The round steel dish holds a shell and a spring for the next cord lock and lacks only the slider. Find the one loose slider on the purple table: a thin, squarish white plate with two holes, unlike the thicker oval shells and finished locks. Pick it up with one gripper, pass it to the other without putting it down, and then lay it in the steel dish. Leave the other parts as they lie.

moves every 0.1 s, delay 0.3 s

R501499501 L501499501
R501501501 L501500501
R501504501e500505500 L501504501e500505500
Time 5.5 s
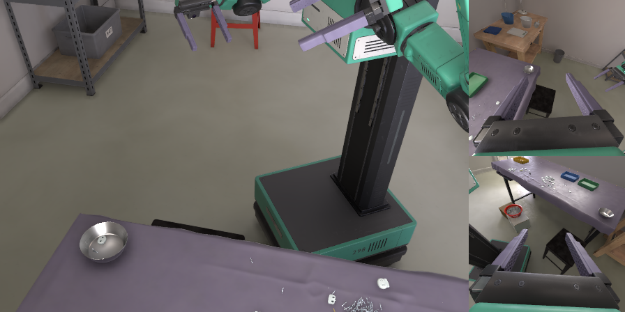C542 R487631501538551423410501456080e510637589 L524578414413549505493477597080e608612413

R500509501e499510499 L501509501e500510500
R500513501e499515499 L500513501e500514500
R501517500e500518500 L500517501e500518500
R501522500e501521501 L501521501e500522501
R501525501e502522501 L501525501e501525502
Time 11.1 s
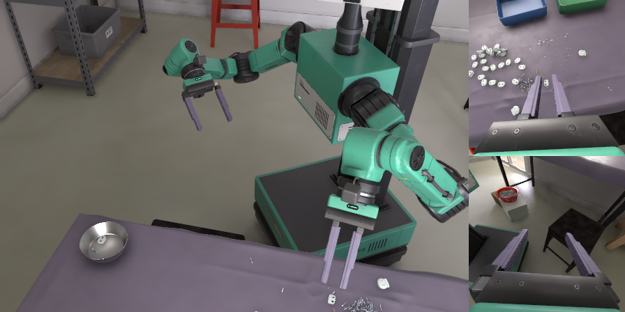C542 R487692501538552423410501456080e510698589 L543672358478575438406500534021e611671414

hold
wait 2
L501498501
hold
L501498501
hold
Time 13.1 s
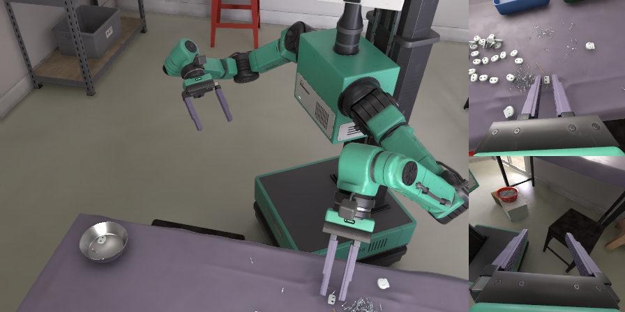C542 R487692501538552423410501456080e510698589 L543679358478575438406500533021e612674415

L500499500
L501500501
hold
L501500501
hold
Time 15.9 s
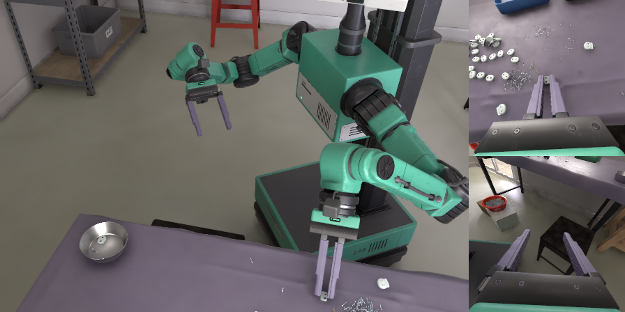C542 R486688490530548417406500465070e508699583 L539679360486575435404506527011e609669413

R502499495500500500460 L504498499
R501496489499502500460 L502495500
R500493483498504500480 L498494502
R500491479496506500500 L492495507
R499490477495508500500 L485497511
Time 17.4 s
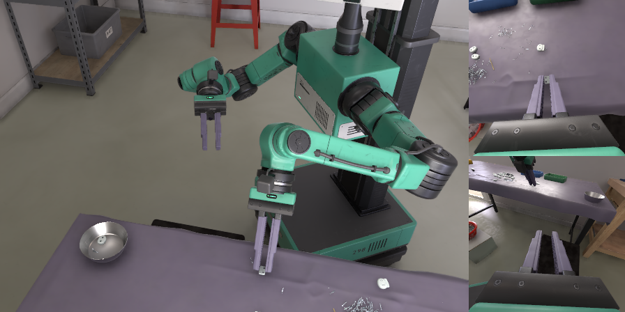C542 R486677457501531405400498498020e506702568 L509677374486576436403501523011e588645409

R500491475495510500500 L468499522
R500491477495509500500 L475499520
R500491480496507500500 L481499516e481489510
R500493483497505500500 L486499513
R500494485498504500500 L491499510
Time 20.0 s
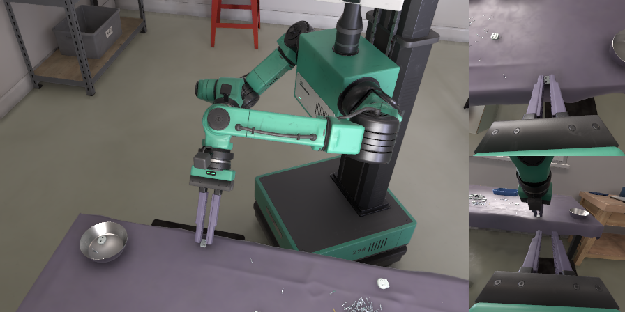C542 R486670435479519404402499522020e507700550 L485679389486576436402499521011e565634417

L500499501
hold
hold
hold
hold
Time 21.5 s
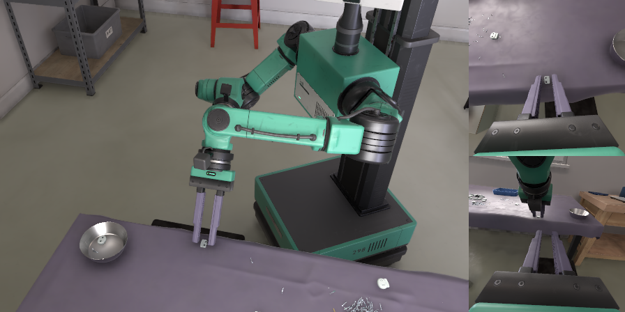C542 R486670435479519404402499522020e507700550 L485679389486576436402499521021e565634417

Re477474517
Re478470517
Re481468515
Re484467513
R501499501e486465511
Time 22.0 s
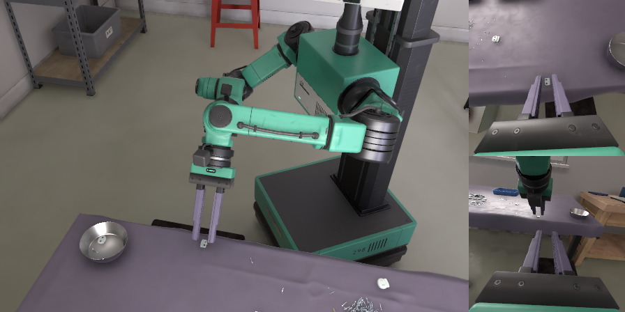C542 R486670435478519404402499522020e500694555 L485677388485576437402499522021e565633417

Re488464510
R501499498e492470504 L501497500501500502500
R501500488e497483491 L501491498506502505500
R502501477 L501486496512504508500
R503501468 L502486495514505509500
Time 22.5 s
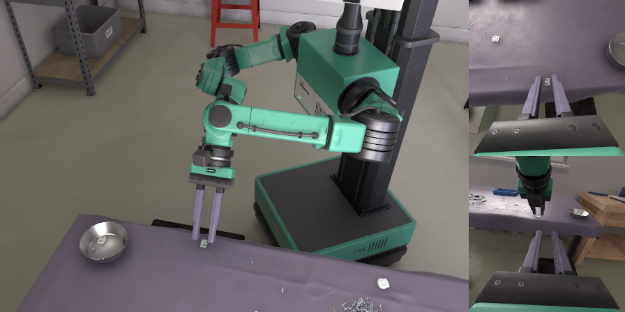C542 R486670435478519404402499522020e492675562 L485677388485576437402499522021e565633417

R502502463 L502487495514505510500
R502502462 L502487494514504510500
R502502462499500500500 L503487493515504509500
R501503463 L503488493514505509500
R501503466 L504489492514505510500
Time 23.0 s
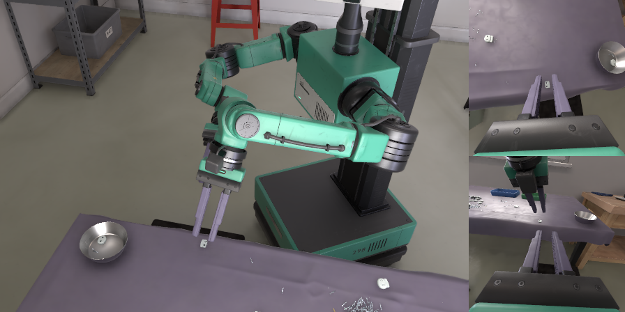C542 R486671419479520404402499521020e494670545 L486670386468585458406478527021e575637413

R500503470 L504489492514505510500
R500503473 L504490492514504510500
R500504477e518494475 L505491491514504510500
R499503482e517497479 L505491490514505509500
R499502487 L505492491513505509500
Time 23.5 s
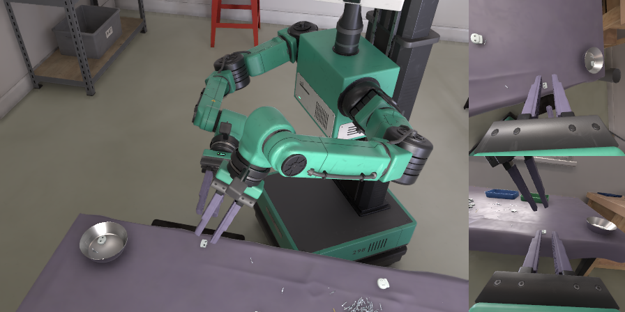C542 R486673399479519404402500521020e502667527 L487664381451586485414455525021e580642410

R499503491 L504493492511504508500e497501500
R499501494 L505494491509502506500e496497501
R500501497 L505493493506502505500e495498501
L503496497503501503500
hold
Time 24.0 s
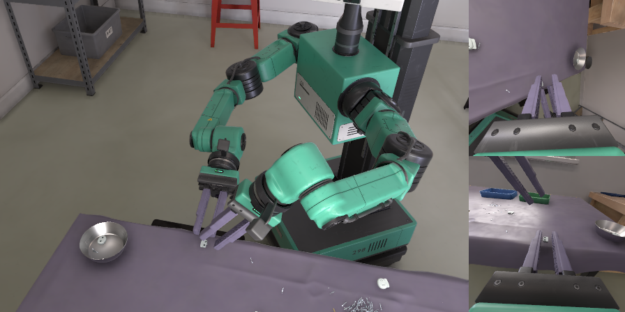C542 R485675390479519404402500521020e510668519 L490661375437577510425437518021e579643410

hold
hold
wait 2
R501498502
L501499502
hold
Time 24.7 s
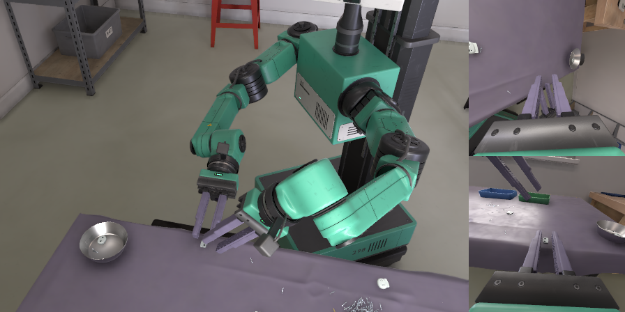C542 R485676390479519404402500521020e511669518 L491660373435574514427433516021e579643410

hold
R502499502
R502500502
R501502502500499499500
R501504502
R501504502
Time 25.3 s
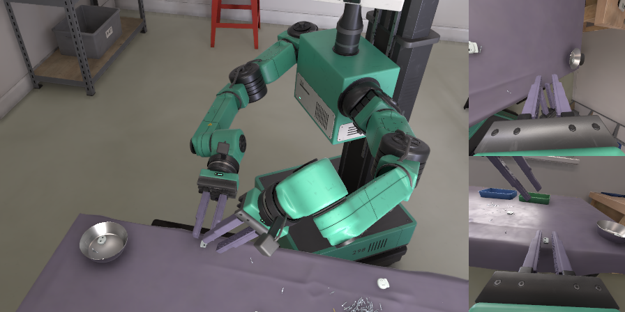C542 R485676390479519404402499521020e510668518 L491660373435574514427433516021e579643410

R502503502
R501502502
R501502501
R501501501
R501499502
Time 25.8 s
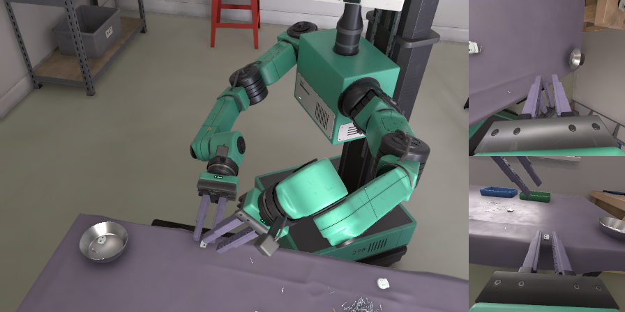C542 R485678390480519404402500520020e511671518 L491660373435575514427433516021e579643410

hold
hold
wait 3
R501499502500500500488
hold
hold
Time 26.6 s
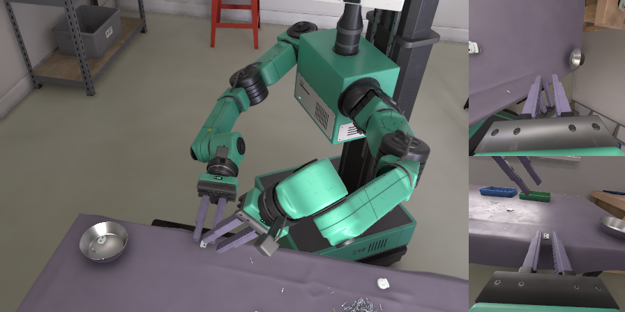C542 R485678390480519404402500520020e511671518 L491660373435575514427433516021e579643410

R502499501501500500497
hold
R502499501500500500497
R501499502500500500497
R501499502500500500497
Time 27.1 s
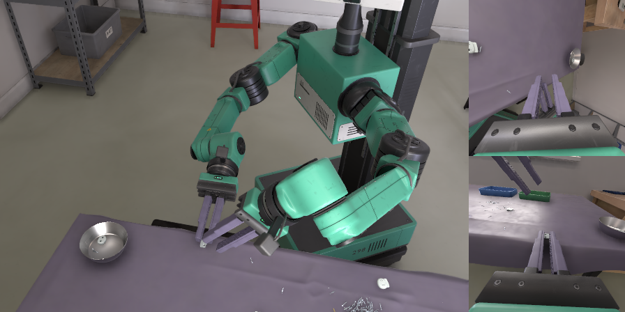C542 R485678390480520404402500521010e511670518 L491660374435574514427433516021e579643410

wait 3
R501494502 L500501504
R501490502500499501500 L498503507501500500500
R502489503500499508500 L498503509
R502490503500498514500 L498504509501500500500
R502491502500497517500 L498504509502500500500
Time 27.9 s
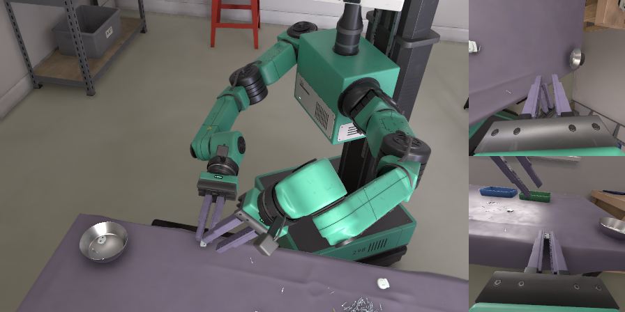C542 R485677390480520404402500520010e511670518 L490660375435574515427433516021e580644410

R502492502500498518500 L497505510
R502492503500498518500 L497505510502499499500
R503492503501498518500 L498504509
R503492502501497518500 L498504509501500500500
R503493503501497518500 L498504508502500500500
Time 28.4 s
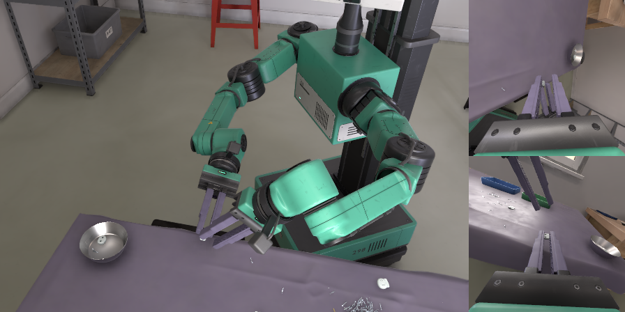C542 R486672390479514403406469516010e509668520 L488664379435574516427433513021e582645409

R503493503500498517500 L498504507502500500500
R502493503500498515500 L498503507
R502494503500498512500 L499502507501500500500
R502494503500499509500 L499502506
R502496503500499505500
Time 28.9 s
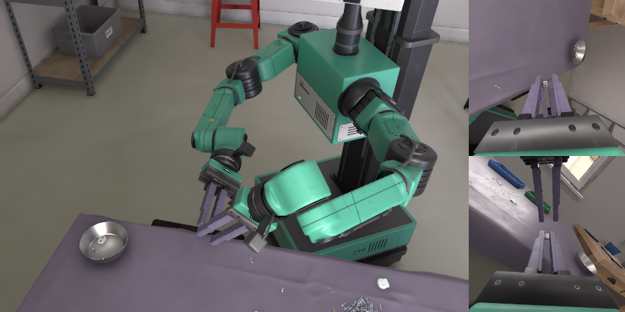C542 R487669391479509403419442512010e508667521 L487666383435574518426433511021e583646409

R502498502500500502500
hold
hold
hold
L499501505
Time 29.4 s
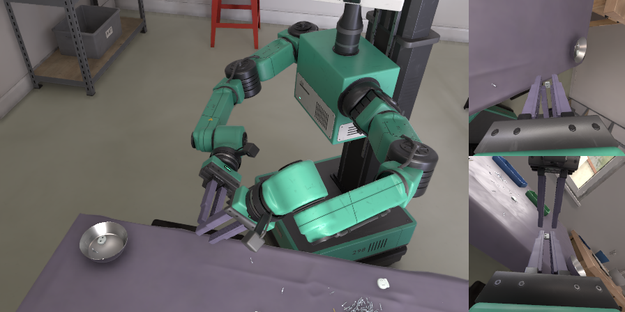C542 R487668391480507402426433510010e507667521 L487667384436574519426433510021e583647409

L497504508
L497504509
L498503508
L498502506
L499501505
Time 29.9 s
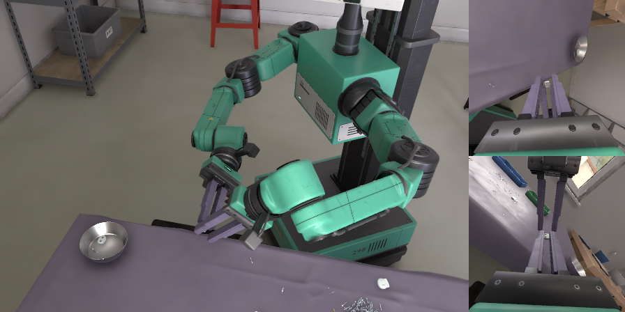C542 R487668391480507402426433510010e507666521 L485669386436574519426433510021e584647409

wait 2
L500499501
hold
L501499501500500500488
L501499501
hold
L500499501500500500497
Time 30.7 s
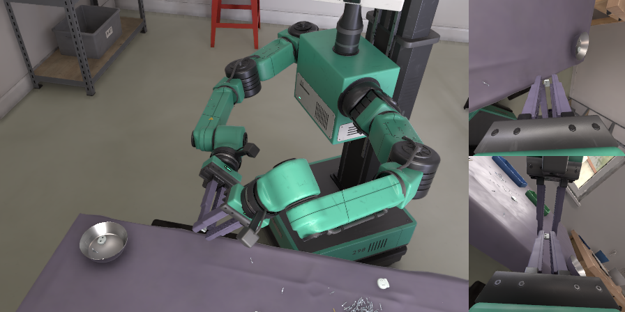C542 R487668391480507402426433510010e507666521 L485670388436574519426433511021e585647409

hold
L500499501499500500497
L500499501499500500497
L501499501500500500497
L501499501500500500497
L500499501500500500497
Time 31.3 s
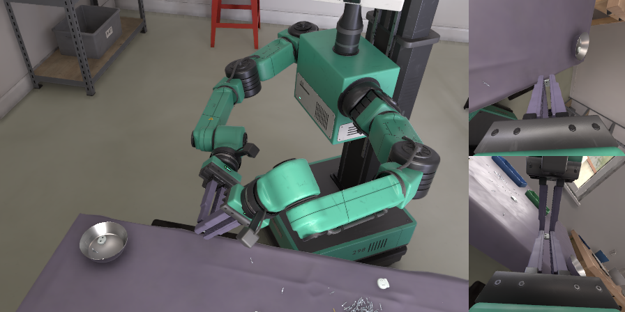C542 R487668391480507402426434511010e507666521 L485670388436574519426433511011e584647409

L500499501500500500497
R502499502499500500510
hold
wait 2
R502498503 L500498501
R504498508501499500500 L497496497500500500497
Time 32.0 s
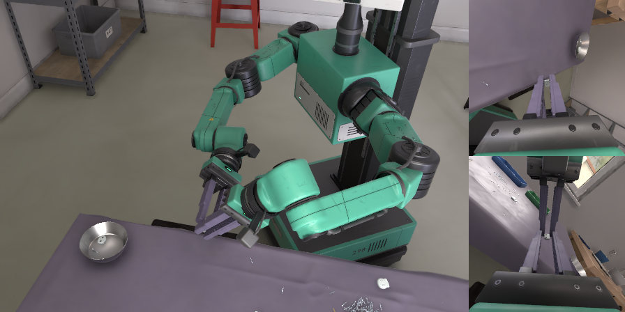C542 R487668391480507402426434511020e507666521 L485670388436574519426433511011e584647409

R503499514e487495513 L493493494498500500497
R502500521500500500500e484503521 L487493495493503501497
R502499528 L481494498487506501497
R500498534 L480496500484507501497
R499499539 L481496501483507501497
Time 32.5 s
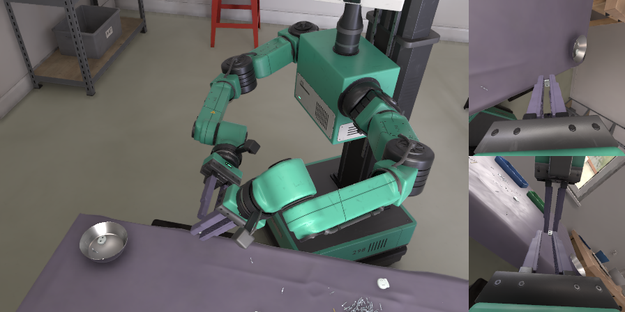C542 R488668395481507402426433510020e504665524 L482668386436575518426434513011e582646409

R499500539 L482497502483508501500
R498501537500500500500 L482497503483508501497
R497501531 L482497503483508502497
R497500524 L482497502483508502497
R499501514 L482499502483508501500
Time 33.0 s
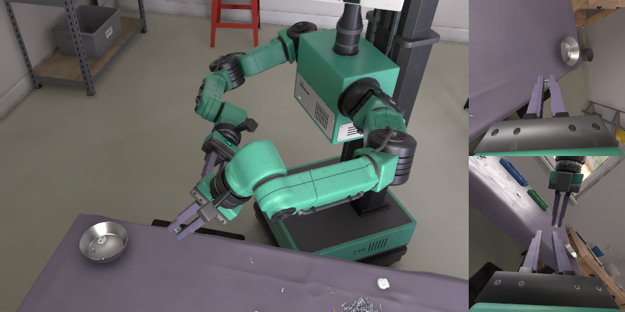C542 R487668416480507402426434511020e495676546 L470667386436577503432442545011e572641412

L482499503483508501497
L483499503484508501497
L483499503484508501500
L482499503483508501497
L482500503483508501500
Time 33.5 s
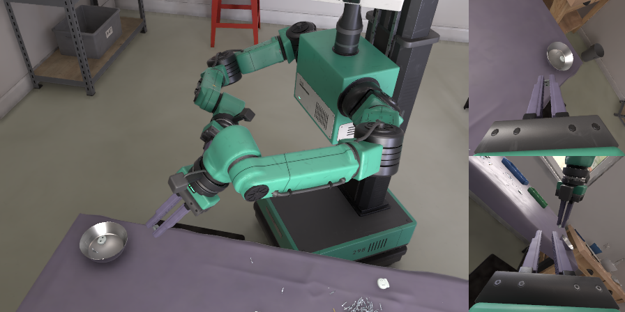C542 R486668422480507402426434510020e494677552 L460667387434574489443459571011e567638414

L483501502483508502497
L483501502483508502500
L484500502484507501500
L484501501486506501500
L484503499489505501497
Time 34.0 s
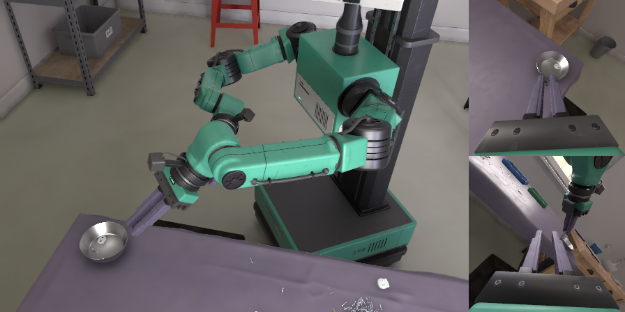C542 R486668422480507402426434510020e494677552 L451667388430568478455482587011e563637416

R501499501 L484504498493504501500
L490502500496502500500
hold
L501498501500500501497
L501499500500500501497
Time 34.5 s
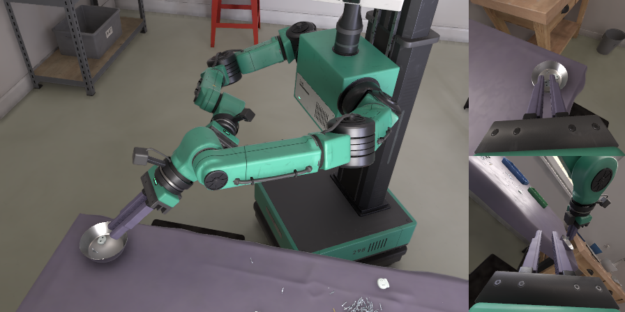C542 R486668422480507402426434510020e494677552 L441669387427562471464500593011e556638419

hold
L501499501500500500497
L501498502500500500497
L501498502500500500497
R500499500 L501499501500500500497
L501499501500500500497
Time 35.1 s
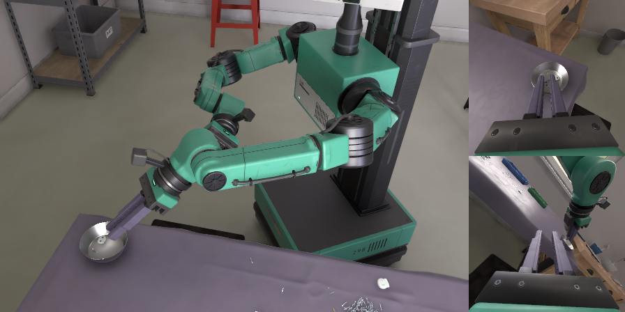C542 R486668422480507402426434510020e494677552 L441669387426561471464500593011e556638419

L501499501500500500497
L501499501500500500497
L501499501500500500497
L498502500500500498497
L494508498502500495497
L493512498503500493497
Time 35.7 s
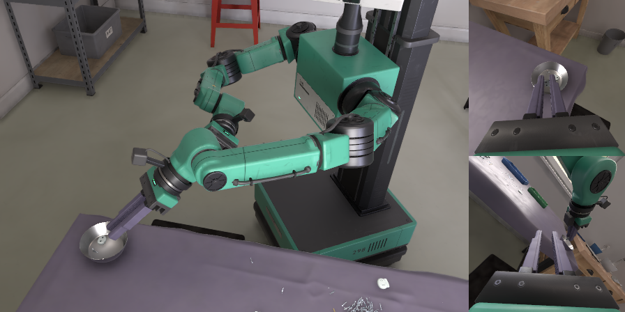C542 R485668422480507402426434510020e494677552 L442669387426561472464500593011e557638419

L495512500502500494497
L498508501501500496497
L500505501
L501503501
hold
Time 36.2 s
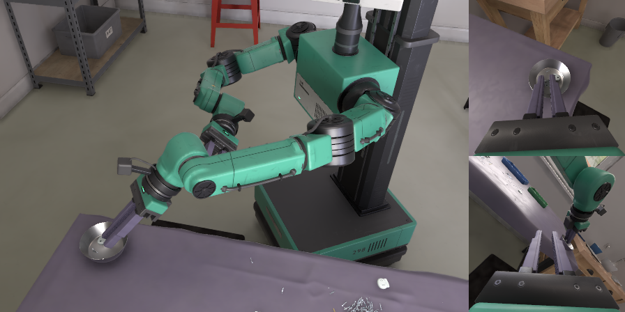C542 R485668422480507402426434510020e494677552 L439675386433569474464500593011e548642423

hold
hold
L501499501500500500510
L501499501500500500505
hold
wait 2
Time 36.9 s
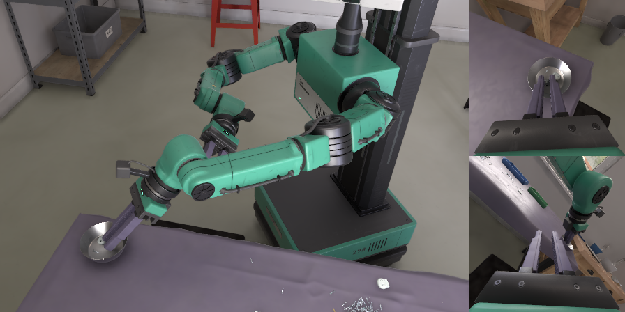C542 R486668422480507402426434510020e494677552 L439676386433570474464500593019e548642423

hold
L502496502
L503493502
L506489503
L510484505
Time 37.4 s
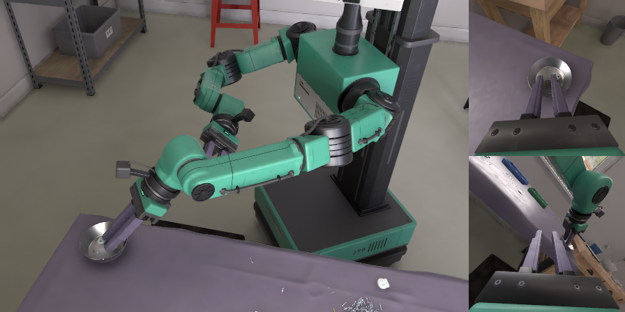C542 R485668422480507402426434510020e494677552 L439676386433570474464500593016e548642423

L514480507
L518477508499500501500
L522476510499500502510
L525476511
L524479510500500501520
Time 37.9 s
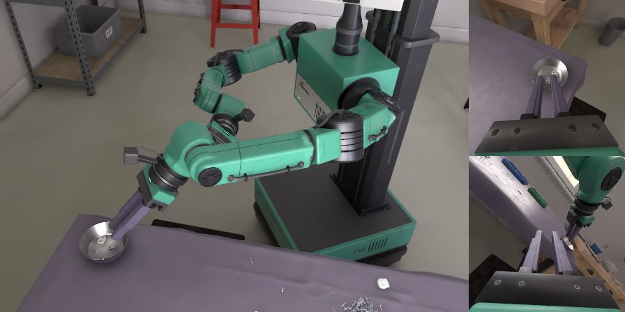C542 R486668422480507402426434510020e494677552 L444668388433569474464500593016e552638422

L521483509500500501500
L515489507
hold
L501498502500500500500
R500499501
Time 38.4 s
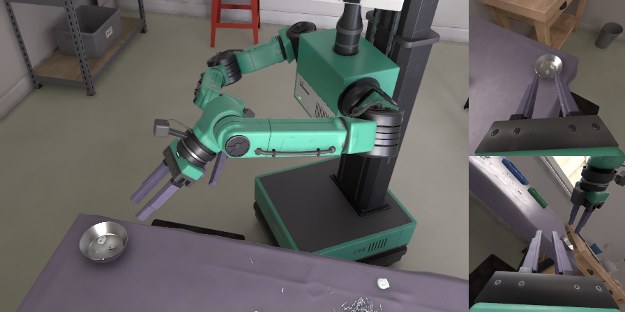C542 R486668422480507402426434510020e494677552 L456657393431567473464500593036e568631417

hold
hold
hold
hold
hold
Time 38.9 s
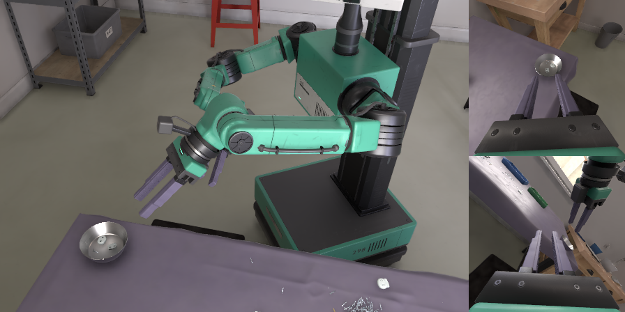C542 R485668422480507402426434510020e494677552 L456657393431567473464500593036e568631417

hold
hold
hold
hold
hold
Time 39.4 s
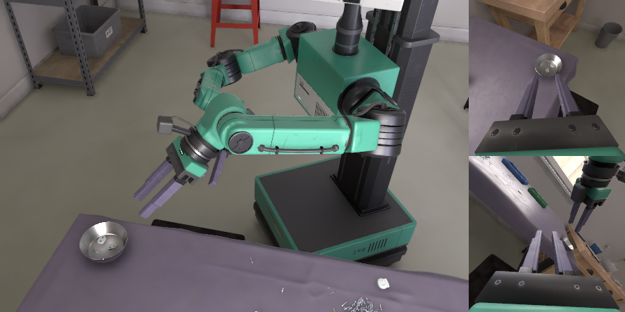C542 R485668422480507402426434510020e494677552 L456657393431567473464500593036e568631417

done
